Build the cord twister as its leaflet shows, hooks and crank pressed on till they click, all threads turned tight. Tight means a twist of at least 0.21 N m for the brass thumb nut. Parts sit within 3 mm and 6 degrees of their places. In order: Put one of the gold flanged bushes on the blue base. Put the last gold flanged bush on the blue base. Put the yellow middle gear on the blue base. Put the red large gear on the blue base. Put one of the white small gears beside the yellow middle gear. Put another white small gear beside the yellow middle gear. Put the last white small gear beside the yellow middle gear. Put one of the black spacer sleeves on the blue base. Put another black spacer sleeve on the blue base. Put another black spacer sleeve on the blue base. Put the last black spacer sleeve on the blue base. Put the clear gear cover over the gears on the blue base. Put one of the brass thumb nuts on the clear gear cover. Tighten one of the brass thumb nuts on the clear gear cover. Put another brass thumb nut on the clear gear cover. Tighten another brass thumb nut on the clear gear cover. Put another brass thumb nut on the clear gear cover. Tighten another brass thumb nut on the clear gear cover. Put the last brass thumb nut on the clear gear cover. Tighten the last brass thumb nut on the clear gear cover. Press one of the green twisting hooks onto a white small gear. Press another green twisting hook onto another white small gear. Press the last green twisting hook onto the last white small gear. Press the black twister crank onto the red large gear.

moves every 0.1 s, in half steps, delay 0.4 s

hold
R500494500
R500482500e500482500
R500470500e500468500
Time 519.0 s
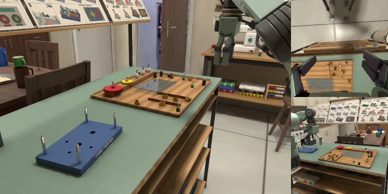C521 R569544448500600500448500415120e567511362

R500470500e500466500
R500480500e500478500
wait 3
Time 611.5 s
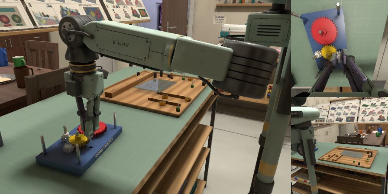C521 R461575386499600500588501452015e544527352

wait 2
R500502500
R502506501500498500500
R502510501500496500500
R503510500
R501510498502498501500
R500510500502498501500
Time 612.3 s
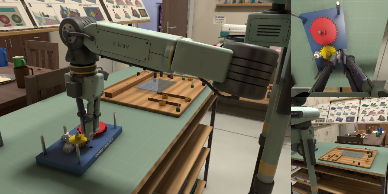C521 R461576386499600500588501452015e544528352

R500510500500498500500
R500510500
R500510500
R500510500
R500510500
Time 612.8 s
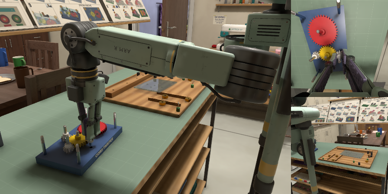C521 R461578386499600501589502454015e545529351

R500510500
R500510500
R500508500
R500506500
hold
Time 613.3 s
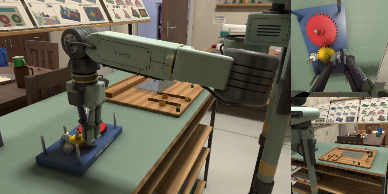C521 R461581386499600501589501454015e545530351

hold
R500502500500500500510
R500502500500500500509
hold
hold
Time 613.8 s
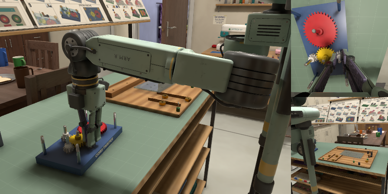C521 R461583386499600501589501454015e545531351

R500496500
R500474500
R499450502500500500511
R501436508
R507438520
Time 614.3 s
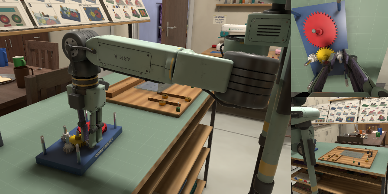C521 R461583386499600501589501454024e545531351

R515458552
R525484582
R530500599
R534502604
R535502605
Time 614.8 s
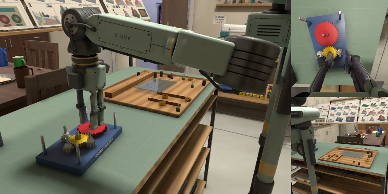C521 R463569391499600501589502454035e544524353

R534502607
R532504606
R532504603
R534504604e456478537
R534502607501502498500e453474545
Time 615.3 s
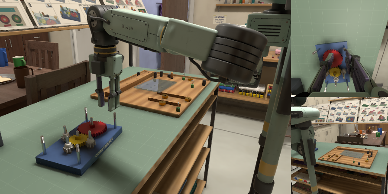C521 R472569419499600500589501454035e538520357

R532502606e446486547
R532504603e434512550
R532504603e433512557
R534502604e442494566
R534502607e443490575
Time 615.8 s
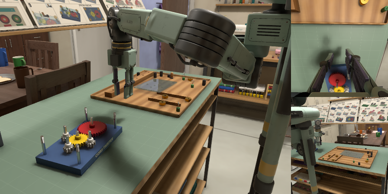C521 R481570447499600500589501454035e525515368

R532502603e436514580
R531504604e438518584
R532504603
R534502607
R534502604
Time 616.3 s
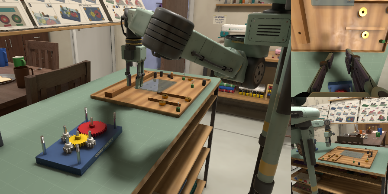C521 R490570475499600500589501454035e508516387

R532504603e462520602
R534502607e466526607
R534504604
R534502604
R532502603
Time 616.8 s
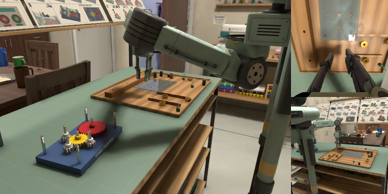C521 R498571503499600500589500454035e496516413

R532502606
R532504606
R534504604
R532502603
R531502604
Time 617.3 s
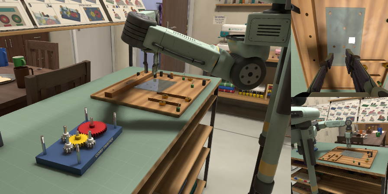C521 R507572531500600500589500454035e494517442

R531502604501502498500
R532502603
R530504596502500501500
R527506589
R518518565
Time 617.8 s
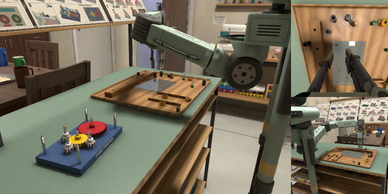C521 R516573560501600499588499453035e502519471

R511528544
R501528521
R498520509
R499510502
hold
